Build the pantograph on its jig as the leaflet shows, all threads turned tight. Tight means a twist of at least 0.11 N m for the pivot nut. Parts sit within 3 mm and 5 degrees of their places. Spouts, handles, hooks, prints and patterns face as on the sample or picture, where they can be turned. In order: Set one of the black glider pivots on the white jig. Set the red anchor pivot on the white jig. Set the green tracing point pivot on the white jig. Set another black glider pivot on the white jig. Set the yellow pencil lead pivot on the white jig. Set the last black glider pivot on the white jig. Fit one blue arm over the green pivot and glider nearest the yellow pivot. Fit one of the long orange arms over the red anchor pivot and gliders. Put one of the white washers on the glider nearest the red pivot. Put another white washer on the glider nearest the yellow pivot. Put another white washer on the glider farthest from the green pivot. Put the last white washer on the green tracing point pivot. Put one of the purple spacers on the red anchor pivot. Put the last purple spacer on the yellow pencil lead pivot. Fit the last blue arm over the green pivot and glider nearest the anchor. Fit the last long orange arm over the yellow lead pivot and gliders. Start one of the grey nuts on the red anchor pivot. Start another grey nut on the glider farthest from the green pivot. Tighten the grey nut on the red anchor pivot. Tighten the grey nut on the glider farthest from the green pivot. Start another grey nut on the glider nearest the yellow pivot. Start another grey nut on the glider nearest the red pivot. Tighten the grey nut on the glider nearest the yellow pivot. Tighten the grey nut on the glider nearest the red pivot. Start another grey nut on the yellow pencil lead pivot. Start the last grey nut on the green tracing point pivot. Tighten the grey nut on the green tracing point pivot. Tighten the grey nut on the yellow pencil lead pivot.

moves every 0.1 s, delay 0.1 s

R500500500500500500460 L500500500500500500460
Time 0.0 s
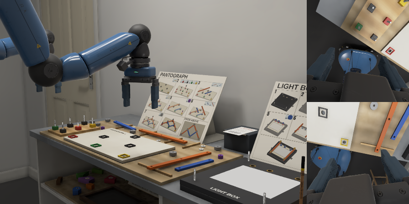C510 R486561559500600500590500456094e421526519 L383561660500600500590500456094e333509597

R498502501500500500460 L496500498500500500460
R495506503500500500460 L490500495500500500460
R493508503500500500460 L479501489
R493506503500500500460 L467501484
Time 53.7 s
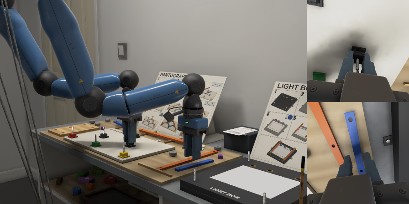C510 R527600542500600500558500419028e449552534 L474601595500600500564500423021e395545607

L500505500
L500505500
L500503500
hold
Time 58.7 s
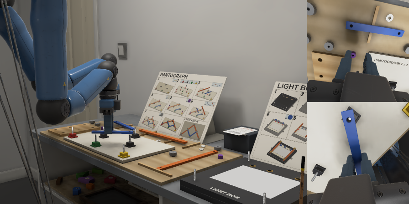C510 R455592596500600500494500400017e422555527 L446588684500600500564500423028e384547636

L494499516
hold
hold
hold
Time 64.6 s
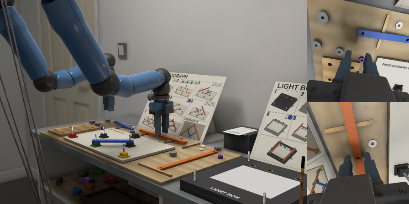C510 R505603632500600500423500436028e455541570 L444588690500600500564500423028e385546640

R499506500
R499503500
hold
R500500500
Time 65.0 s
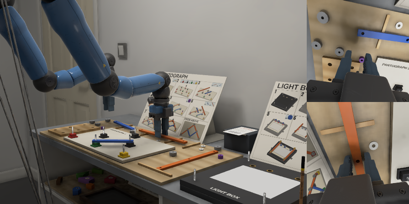C510 R505605632500600500423499436028e455541570 L444588690500600500564500423028e385546640

R500500500501500500472
hold
hold
hold
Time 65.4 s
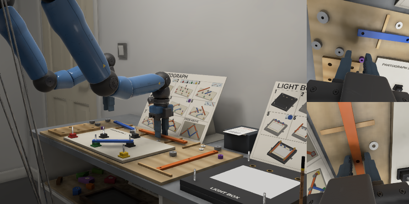C510 R505605632500600501423500436021e455541570 L444588690500600500564500423028e385546640

hold
hold
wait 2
R500491500
R500482500
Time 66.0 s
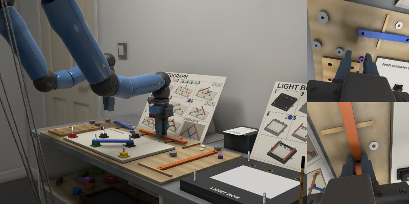C510 R505605632500600500423500436017e455541570 L444588690500600500564500423028e385546640

R496471499499499500500
R489466498499496500500
R475474498500490500500
R461486496500485500500
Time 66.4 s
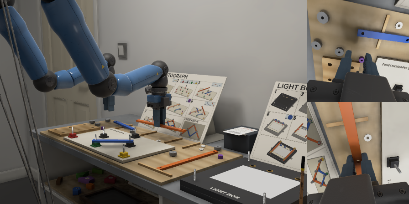C510 R502593632500600500427500432017e454542569 L444588690500600500564500423028e385546640

R451495495500481500500
R446498495500479500500
R444500495499479500500
R445501495499479501500
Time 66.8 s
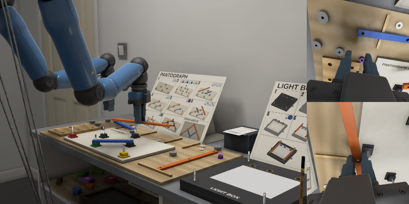C510 R480590631501600500449501414017e443548563 L444588690500600500564500423028e385546640

R445501495500478501500
R446500495500479501500
R452500496500481500500
R460501496500484500500
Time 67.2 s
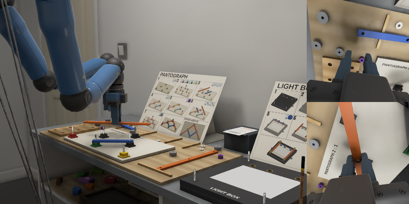C510 R456591630501600500479500402017e433551556 L444588690500600500564500423028e385546640

R472503497500489501500
R484503499500494501500
R494502500
R499501500
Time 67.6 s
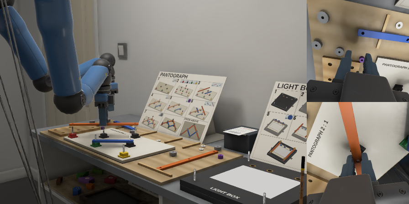C510 R445592629500600500493500400017e429553553 L444588690500600500564500423028e385546640

R500500500
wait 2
R500501500
R500503500
R500504500
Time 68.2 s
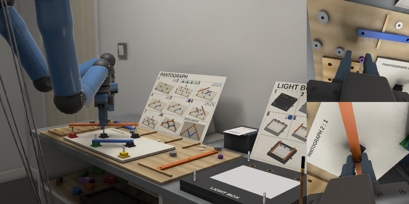C510 R445592629500600500493500400017e429553553 L444588690500600500564500423028e385546640

R500505500
R499505500
R499504500
R500504500
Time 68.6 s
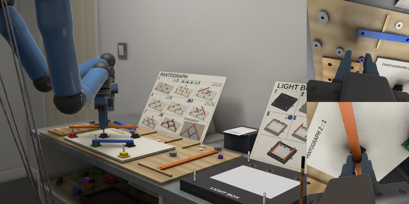C510 R445594629500600500493500400017e429553553 L444588690500600500564500423028e385546640

R500505500
R500505500
R500504499
R500504499
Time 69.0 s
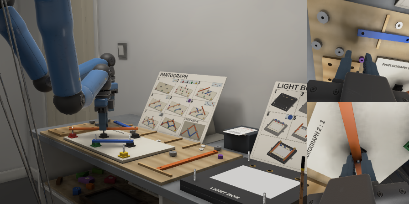C510 R445597629500600500493500400017e429553552 L444588690500600500564500423028e385546640

R500505500
R500505500
R500504500
R500504500
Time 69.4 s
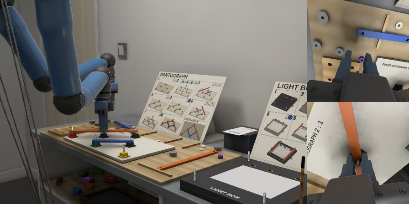C510 R445599629500600500493500400017e428553552 L444588690500600500564500423028e385546640

R500505500
R500504499
hold
R500500500
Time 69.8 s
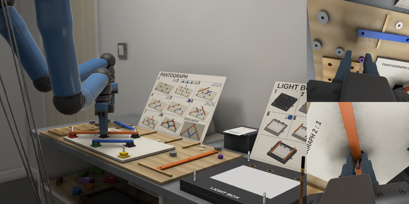C510 R445600629500600500493500400017e428553552 L444588690500600500564500423028e385546640

hold
hold
R500500500500500499511
hold
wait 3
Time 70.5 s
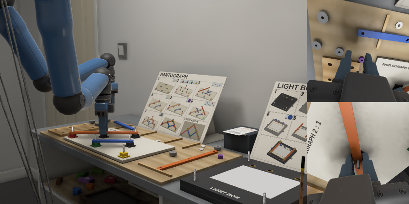C510 R445600629500600500493500400028e428553552 L444588690500600500564500423028e385546640

R500500500500500500500
R500496500 L503501499
R500488500 L509503498
R500478500 L518507496
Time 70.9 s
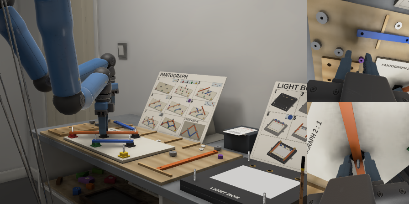C510 R445599629500600500493500400028e428553552 L445588690500600500564500423028e385546640

R501471499 L530511494
R509474496 L538515492
R523485492 L541516491
R536497487 L539515491
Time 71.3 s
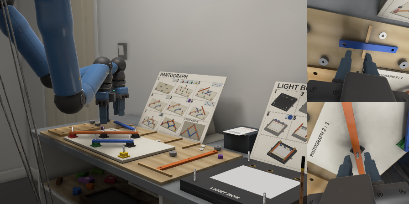C510 R448589628500600500493501400028e429553553 L459594687500600500564500423028e392542641

R545503483 L534513492
R549506481 L526510494
R550506481 L516506496
R550506481 L508503498
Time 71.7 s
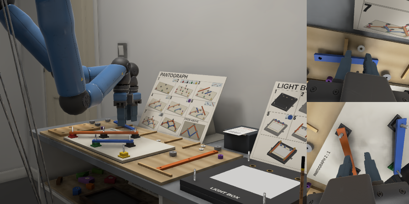C510 R468590620499600500493500400028e433553551 L472599683500600500564500423028e403535643

R550506482
R551506482
R551506481
R551507481
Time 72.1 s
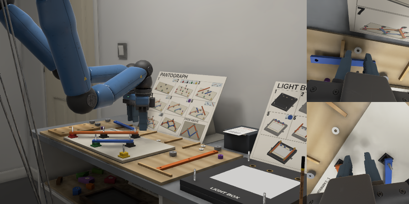C510 R490593611499600500493500400028e439552550 L473600683500600500564500423028e405534643

R551507481
R551506482
R551506482
R551506481
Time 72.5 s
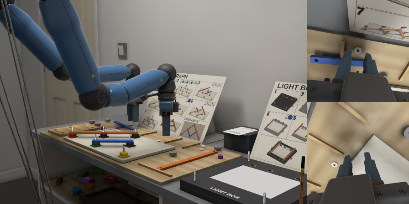C510 R512596601499600500493500400028e449549552 L473600683500600500564500423028e404534643

R550506481
R547505483
R542504485
R532503488
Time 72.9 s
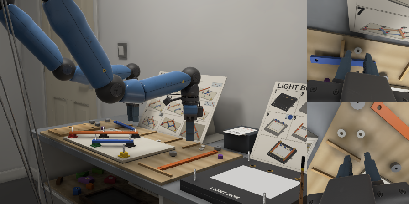C510 R533599593499600500493500400028e462544553 L473600683500600500564500423028e404534643

R521502492
R511501496
R504500499
L500499500
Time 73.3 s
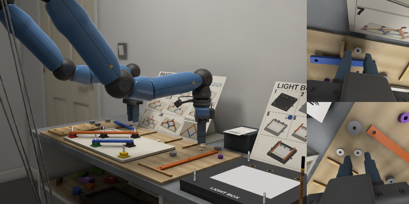C510 R541600589500600500493500400028e469540554 L473600683500600500564500423028e404534643

hold
hold
L500504500
L501509501
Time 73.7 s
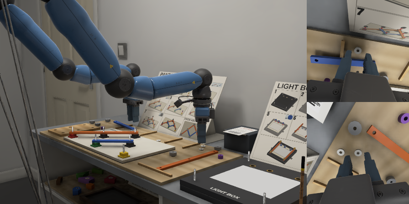C510 R541600589500600500493500400028e469540554 L473600683500600500564500423028e405534643

L501513501
L500515500
L500512500
L500507500
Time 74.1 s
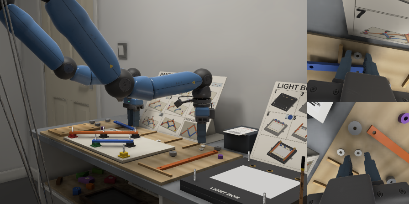C510 R541600589500600500493500400028e469540554 L474606683500600500564500423028e406533643

L500504500
hold
hold
L500500500500500500472
hold
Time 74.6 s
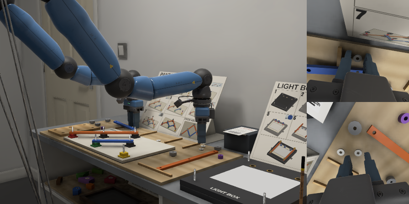C510 R541600589500600500493500400028e469540554 L474607683500600500564500423028e406533644

hold
hold
hold
hold
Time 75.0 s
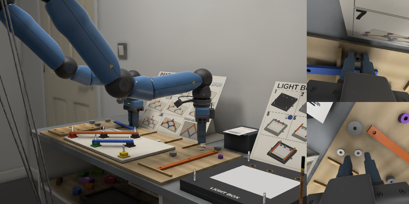C510 R541600589500600500493500400028e469540554 L474608683500600500564500423017e406533644

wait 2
L500492500
L499484499
L497479494
L493479486
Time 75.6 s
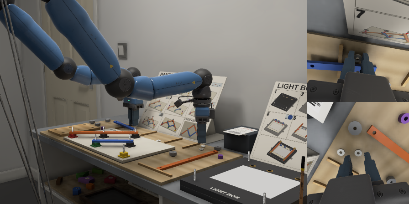C510 R541600590500600500493500400028e469540554 L474603683500600500564500423017e405533643

L487483472
L481489460
L477492453
L476494451
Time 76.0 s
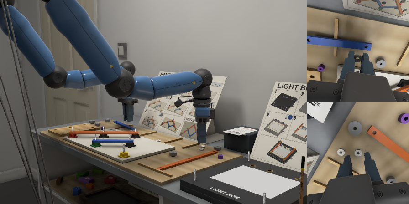C510 R541600590500600500493500400028e469540554 L467596670500600500564500423017e397542636

L476494451
L476494451
L476494451
L477495452
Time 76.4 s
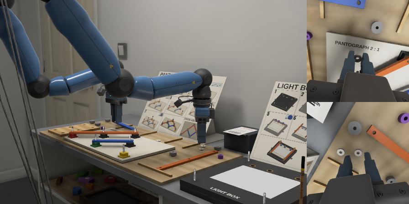C510 R541600589500600500493500400028e469540554 L456593649500600500564500423017e383550624

L480496457
L483497463
L488500474
L493502485
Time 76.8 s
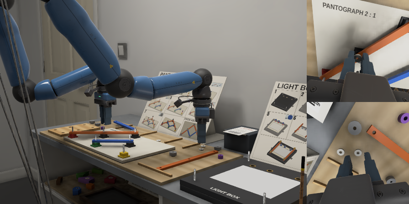C510 R541600589500600500493500400028e469540554 L447592632500600500564500423017e372554617

R500500500 L497501494
hold
hold
hold
hold
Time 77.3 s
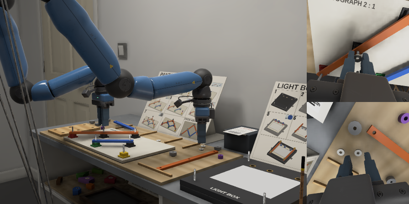C510 R541600589500600500493500400028e469540554 L446592629500600500564500423017e369554616

L500501500
L500503499
L500505499
L500505500
L500505500
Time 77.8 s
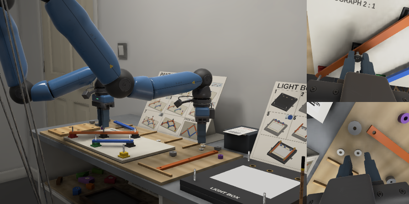C510 R541600589500600500493500400028e469540554 L446594629500600500564500423017e369554616

L499505500
L499505500
L500504500
L500504500
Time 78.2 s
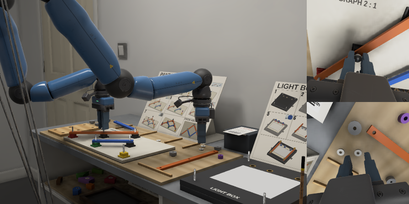C510 R541600589500600500493500400028e469540554 L445596629500600500564500423017e369554616

L500505500
L500505500
L500504500
L500503500
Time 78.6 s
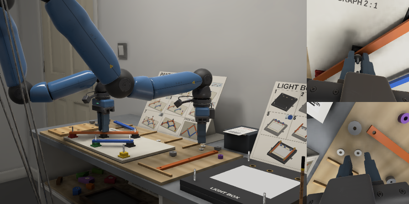C510 R541600589500600500493500400028e469540554 L446598629500600500564500423017e368554616

hold
hold
R500504500 L500500500500500500512
R500509500
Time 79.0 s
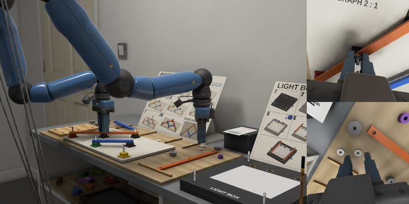C510 R541600589500600500493500400028e469540554 L446599629500600500564500423017e368554616

R500513500
R500515500
R500513500
R500508500
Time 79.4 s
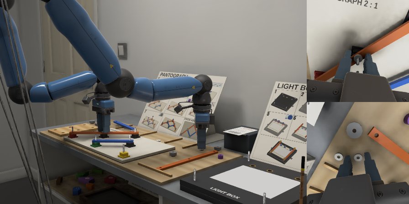C510 R541606589500600500493500400028e470540554 L446599629500600500564500423029e368554616

R500504500
hold
hold
R499500500500500500472
hold
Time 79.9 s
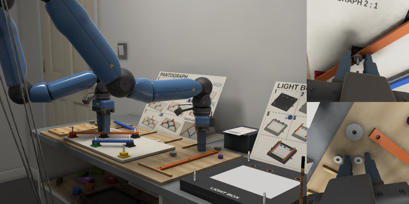C510 R541607589500600500493500400028e470540554 L446599629500600500564500423029e368554616

hold
hold
hold
hold
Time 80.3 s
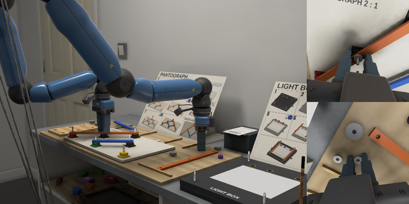C510 R541608589500600500493500400017e470540554 L446599629500600500564500423029e368554616

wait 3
R500499499 L500499499
R497494500 L500494499
R491489500 L500487500
R477486501 L499479502
R462486501 L498476505500502500500
